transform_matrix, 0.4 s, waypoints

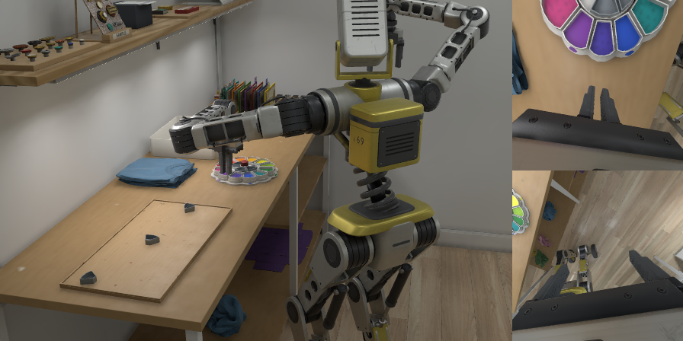R 340 -317 1154, 0 0 -100, 0 -100 0, 110. L 435 243 855, 1 0 -100, -83 -55 -1, 12. Base. Camera -1305 1032 1588, 83 -43 -36, -47 -88 -2
right matrix: 1.000 0.000 0.000 0.340 0.000 -1.000 0.002 -0.317 0.000 -0.002 -1.000 1.154; gripper: 0.110
left matrix: 0.553 -0.833 0.009 0.435 -0.833 -0.553 0.001 0.243 0.004 -0.008 -1.000 0.855; gripper: 0.012
base: 0.000 0.000 0.000

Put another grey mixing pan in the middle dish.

right matrix: 1.000 0.000 0.000 0.341 0.000 -1.000 0.001 -0.317 0.000 -0.001 -1.000 1.154
left matrix: 0.825 -0.566 -0.001 0.365 -0.566 -0.825 0.006 0.388 -0.004 -0.005 -1.000 0.850
